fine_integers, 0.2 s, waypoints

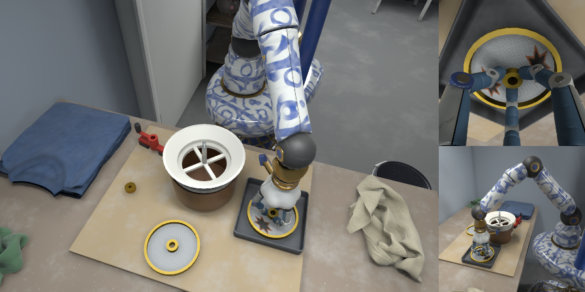R 409 332 833, 0 0 -100, -50 87 0, 21, tips 0 -18 146, 16 9 145, -17 10 146. Base. Camera 789 416 1507, -53 -37 -76, -60 80 4
40918,33202,83272,-8042,30342,-25,2079,0,-1752,14574,1580,929,14539,-1672,971,14557,0,0,0

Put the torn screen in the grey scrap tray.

40911,33183,83093,-8036,30353,-13,1043,0,-1602,14473,1433,780,14440,-1473,823,14457,1,-3,-1
